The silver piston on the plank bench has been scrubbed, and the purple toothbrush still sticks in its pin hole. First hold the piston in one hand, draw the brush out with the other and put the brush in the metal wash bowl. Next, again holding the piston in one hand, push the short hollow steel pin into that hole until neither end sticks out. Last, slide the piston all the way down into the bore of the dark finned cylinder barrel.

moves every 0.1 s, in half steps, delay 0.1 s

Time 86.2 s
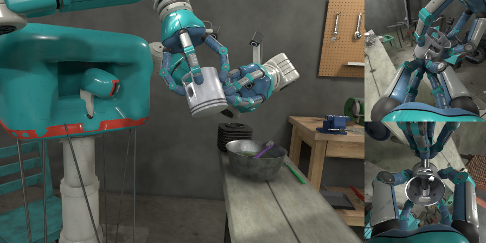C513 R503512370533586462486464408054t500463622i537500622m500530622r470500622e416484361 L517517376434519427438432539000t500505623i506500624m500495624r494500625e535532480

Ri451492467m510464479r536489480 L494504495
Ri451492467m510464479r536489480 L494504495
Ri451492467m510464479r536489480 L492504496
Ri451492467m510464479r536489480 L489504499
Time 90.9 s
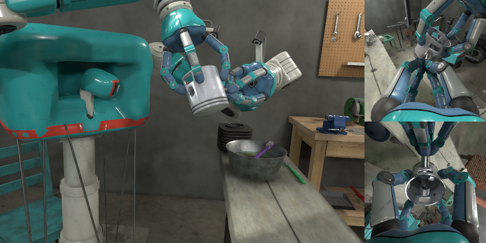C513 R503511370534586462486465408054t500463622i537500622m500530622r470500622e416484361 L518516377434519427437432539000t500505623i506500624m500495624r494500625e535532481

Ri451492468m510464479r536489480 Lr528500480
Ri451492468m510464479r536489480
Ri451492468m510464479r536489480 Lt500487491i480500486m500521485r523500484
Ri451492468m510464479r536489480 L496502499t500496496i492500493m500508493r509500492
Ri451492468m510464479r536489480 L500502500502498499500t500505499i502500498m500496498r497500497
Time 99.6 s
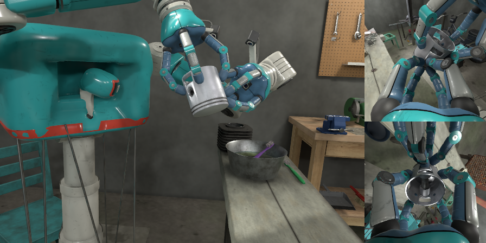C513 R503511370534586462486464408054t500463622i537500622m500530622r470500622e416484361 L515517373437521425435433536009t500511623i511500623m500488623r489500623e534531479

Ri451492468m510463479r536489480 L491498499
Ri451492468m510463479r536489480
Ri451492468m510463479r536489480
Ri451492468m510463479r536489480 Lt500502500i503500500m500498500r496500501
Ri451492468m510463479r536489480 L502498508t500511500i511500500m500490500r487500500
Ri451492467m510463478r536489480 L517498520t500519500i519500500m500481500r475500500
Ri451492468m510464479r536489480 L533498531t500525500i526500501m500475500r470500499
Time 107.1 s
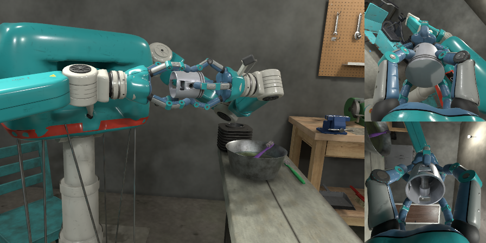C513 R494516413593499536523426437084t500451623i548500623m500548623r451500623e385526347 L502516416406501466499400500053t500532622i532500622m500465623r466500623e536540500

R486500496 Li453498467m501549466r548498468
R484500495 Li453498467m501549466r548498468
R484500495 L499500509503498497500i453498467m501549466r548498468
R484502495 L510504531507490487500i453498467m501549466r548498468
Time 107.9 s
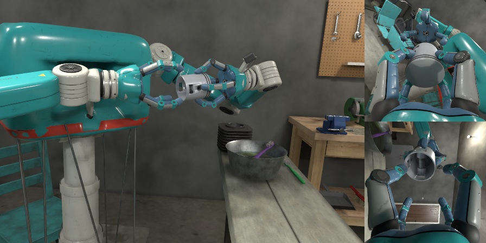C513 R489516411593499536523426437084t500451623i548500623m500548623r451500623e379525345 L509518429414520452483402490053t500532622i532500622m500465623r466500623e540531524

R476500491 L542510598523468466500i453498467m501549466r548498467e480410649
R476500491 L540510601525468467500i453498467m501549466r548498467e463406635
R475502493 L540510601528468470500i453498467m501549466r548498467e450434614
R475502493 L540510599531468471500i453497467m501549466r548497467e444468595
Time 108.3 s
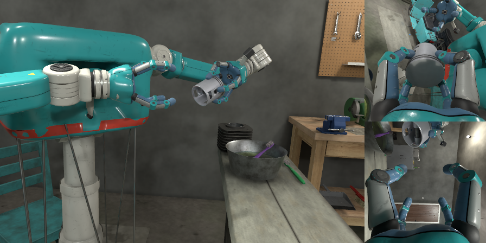C513 R485516410593499536523426437084t500451623i548500623m500548623r451500623e374525344 L519521451436548440465412467053t500532622i532500622m500465623r466500623e533511553

R476502491 L542510598531468473500i453497467m501549466r548497467e444488576
R476500491 L544510599534466475500t500467481i453497467m501549466r548497468e447502565
R479500492 L545510601535466476500i453497467m501549466r548497468e450510554
R479502494 L545512601536466480500i453497467m501549466r548497468
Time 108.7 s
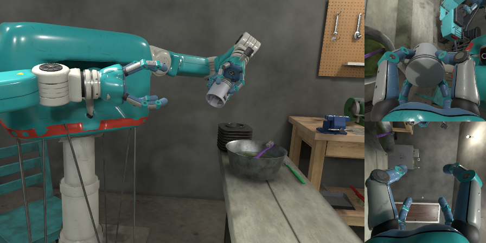C513 R481516408593499536523426437084t500451623i548500623m500548623r451500623e369524343 L529524472463572442461431439053t500532622i532500622m500465623r466500623e522509568

R479500494 L545512601538466482500i453497467m501549466r548497468
R481502493 L545514601539466484500i453497467m501549466r548497468
R483500493 L545512601539466485500i453497468m501550466r548497468
R484500495 L544512599541466489500i453497468m501550466r548497468
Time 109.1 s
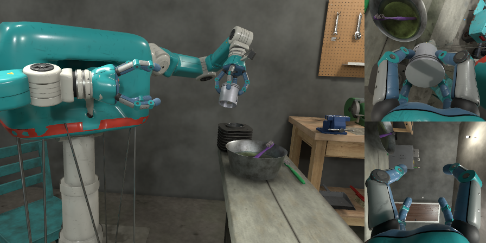C513 R478516407593499536523426437084t500451623i548500623m500548623r451500623e366524343 L540527494486590458471456415053t500532622i532500622m500465623r466500623e514509574

R484500495 L542518594539466492500i453497467m501550466r548497468e476474522
R486502494 L533536578532472494500i453497467m501550466r548497468e475474521
R486502496 L523548558522480497500t500467482i453497467m501550466r548497468e480490515
R489500497 L509552529i453497467m501550465r548497468
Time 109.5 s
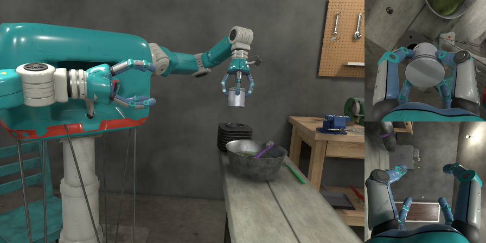C513 R475516406593499536523426437084t500451623i548500623m500548623r451500623e363524343 L549533512498598481489481402053t500532622i532500622m500465623r466500623e509506579

R491500497 L501544508i453497467m501550465r548497468
L496522499502500499500i453497467m501550465r548497468
R493502498 Li453497467m501550465r548497468
Li453497467m501550465r548497468
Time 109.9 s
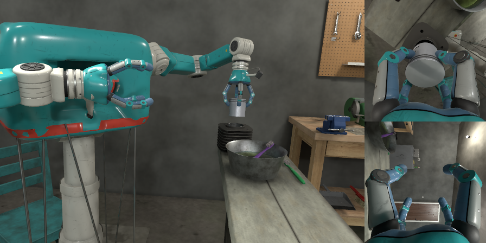C513 R475516405593499536523426437084t500451623i548500623m500548623r451500623e362524343 L550541515499599484492484402053t500532622i532500622m500465623r466500623e507507580

Li453497467m501550465r548497468
Li453497467m501550465r548497468
Li453497467m501550465r548497468
L495496497i453497467m501550465r548497468
R493502498 L495494497i453497467m501550465r548497468
Li453497467m501550465r548497468
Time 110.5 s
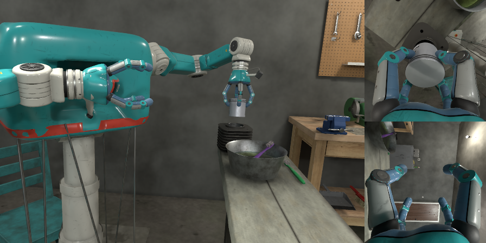C513 R474516405593499536523426437084t500451623i548500623m500548623r451500623e362524343 L550540514499599484492484402053t500532622i532500622m500465623r466500623e508507579

Li453497467m501550465r548497468
Li453497467m501550465r547497468
Li453497467m501550465r547497468
L493508498i453497467m501550465r547497468
L492520496i453497467m501550465r547496468
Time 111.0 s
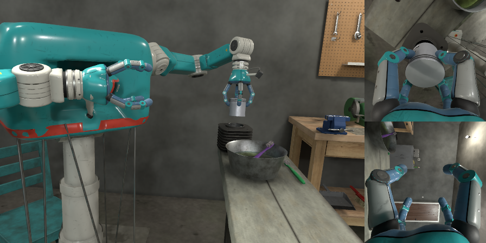C513 R474516405593499536523426437084t500451623i548500623m500548623r451500623e362524343 L550541514499599484492484402053t500532622i532500622m500465623r466500623e507507580

L492526494i453496466m501550464r547496468
L492524496i453496466m502550464r547496468
L492518496i453496467m502550465r547496469
L493510498i453496467m502550465r547496468
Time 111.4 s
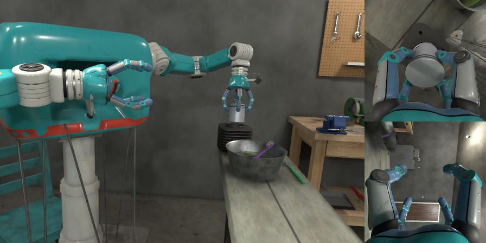C513 R474516405593499536523426437084t500451623i548500623m500548623r451500623e362524343 L550546513499599484491484402053t500532622i532500622m500465623r466500623e507508580

L494508500i453496467m502550465r547496469
L494510500i453496466m502550464r547496468
L492508502i453496466m502550464r547496468
L490502503t500468483i453496467m502550465r547496469
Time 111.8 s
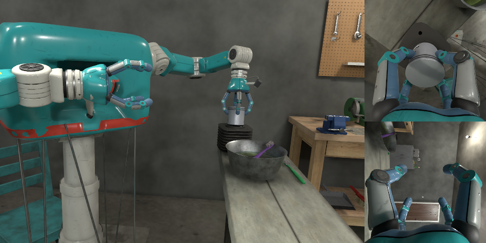C513 R474516405593499536523426437084t500451623i548500623m500548623r451500623e362524343 L549549513499599484492484402053t500532622i532500622m500465623r466500623e506509580

L497498503i453496466m502550465r547496468
L503498503i453496467m502550465r547496469
L501500502502500499500i453496466m502550464r547496468
L494500502504500501500i453496466m502550464r547496468
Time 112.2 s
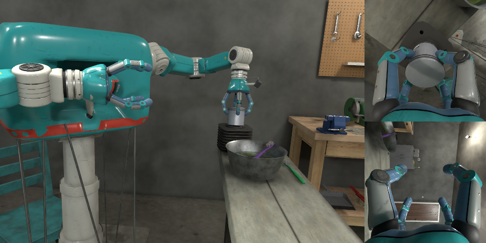C513 R474516405593499536523426437084t500451623i548500623m500548623r451500623e362524343 L550549514499599484491484402053t500532622i532500622m500466623r466500622e506509580

L494502500510500499500i453496467m502550465r547496469
L494502495514500498500i453496467m502550465r547496469
L494504494518500498500i453496467m502550465r547496469
R496500499 L495504491518498498500i453496467m502550465r547496469
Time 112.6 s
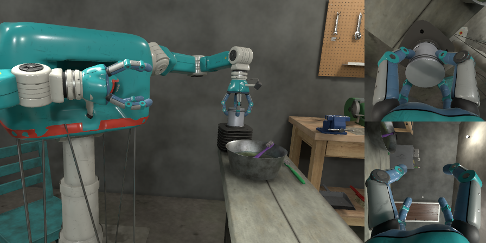C513 R474516405593499536523426437084t500451623i548500623m500548623r451500623e362524343 L549550513500600494491494401053t500532622i532500622m500466623r466500623e510505578

L496506493512498498500i453496467m502550464r547496469
L494504495506500498500i453496466m502549465r547496468
L495502497i453496467m502549466r547496469
L495500497i453496467m502549466r547496469
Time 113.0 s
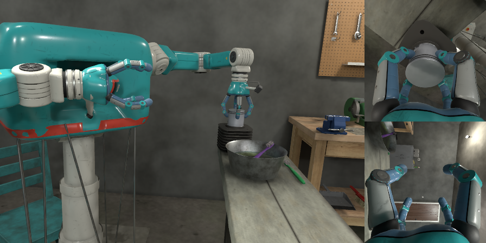C513 R474516405593499536523426437084t500451623i548500623m500548623r451500623e362524343 L549551512501600500492500400053t500532622i532500622m500466623r466500623e512502576

Li453496466m502550465r547496468
Li452496466m502550465r547496468
Li452496466m502549465r547496468
L494508500i452496466m502549465r547496468
L496520499i452496466m502549465r547496468
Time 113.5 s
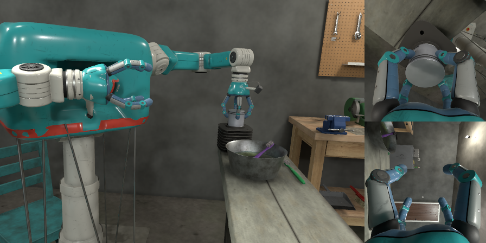C513 R474516405593499536523426437084t500451623i548500623m500548623r451500623e362524343 L549552512501600499492499400053t500532622i532500622m500466623r466500622e512502576

L496524499i452496466m502549465r547496468
L496522499i452496466m502549465r547496468e505494494
L494514500i452496466m502549465r547496468
Li452496466m502549466r547496469
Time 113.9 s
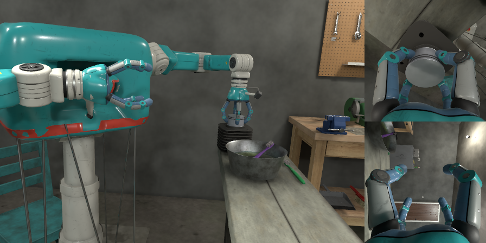C513 R474516405593499536523426437084t500451623i548500623m500548623r451500623e362524343 L549557512501600500492500400053t500532622i532500622m500466623r466500622e512502576

Li452496466m502549465r547496468
Li452496466m502550465r547495468
Lt500472487i456496473m502545473r543496475
Lt500488496i479498493m501522493r521498494
Lt500501500i500500501m500500501r500500501
Lt500502500i501500500m500498500r498500500
Lt500503500i502500500m500498500r498500500
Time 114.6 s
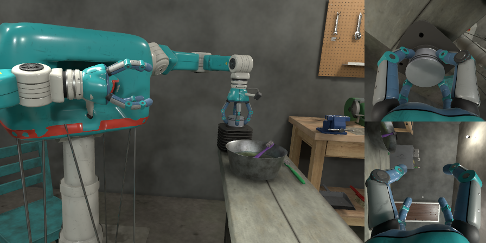C513 R474516405593499536523426437084t500451623i548500623m500548623r451500623e362524343 L549557512501600499492499400058t500534622i534500623m500463624r463500624e512502576

Lt500503500i503500499m500497499r497500499
Lt500511500i512500499m500491499r491500499
Lt500518501i520500500m500483500r483500500
Lt500518500i519500500m500483500r483500500
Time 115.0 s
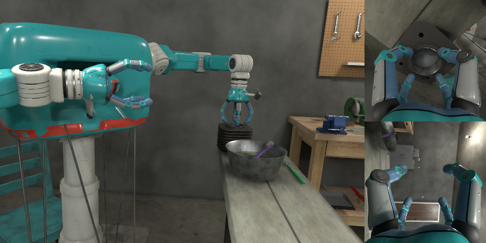C513 R474516405593499536523426437084t500451623i548500623m500548623r451500623e362524343 L549557512501600499492499400075t500544623i543500623m500456623r456500623e512502576

Lt500512500
Lt500506500
Li503500500
hold
hold
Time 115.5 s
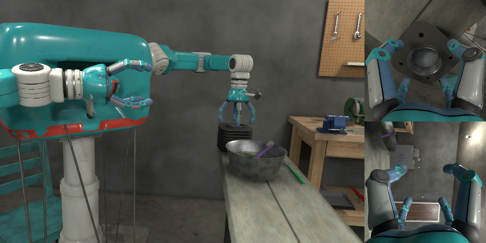C513 R474516405593499536523426437084t500451623i548500623m500548623r451500623e362524343 L549557512501600499492500400100t500557623i557500623m500444623r444500623e512502576

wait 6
L496498499
L496482499
L496460499
L494438500
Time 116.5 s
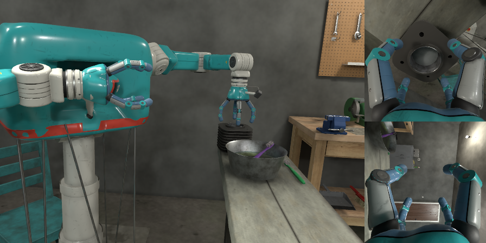C513 R474516405593499536523426437084t500451623i548500623m500548623r451500623e362524343 L549553512501600499492499400100t500557623i557500623m500444623r444500623e512502576

L494422500
L496418499
L497422499
L496436499
